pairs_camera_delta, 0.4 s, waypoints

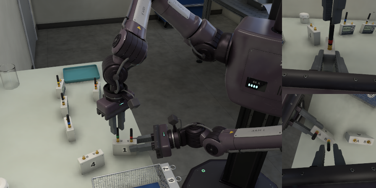R -75 107 874, -1 83 56, -71 38 -58, 19. L -26 168 918, -98 17 10, -1 -56 83, 25. Camera 692, 1 -83 -56

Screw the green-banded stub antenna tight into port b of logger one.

R: position x=-1 y=+11 z=+7 rotation rx=+0.5 ry=-31.7 rz=-21.0 | L: position x=+0 y=+0 z=+1 rotation rx=+0.2 ry=+0.1 rz=-0.1 grip=-24
